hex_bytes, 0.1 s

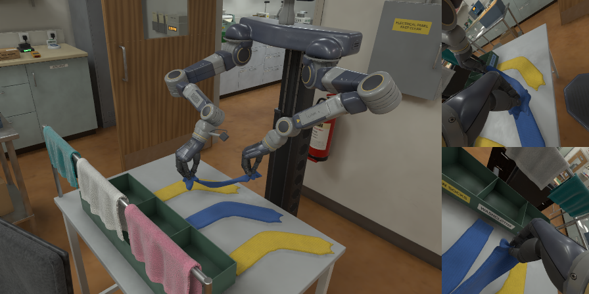R -91 650 1011, 0 100 0, -77 0 -63, 0, tips 15 36 125, 19 51 126, 3 49 125, -13 47 121, -27 49 110. L 141 651 1061, 0 100 0, 95 0 -30, 0, tips 13 -41 126, 17 -54 126, 3 -51 127, -12 -47 122, -28 -49 109. Base. Camera 794, 2 46 89, 100 -4 0

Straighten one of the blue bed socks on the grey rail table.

86A7E980E800800800FED8008008008008008008008008008008008008008008007DA86680E800800800FFF800800800800800800800800800800800800800800800800800800
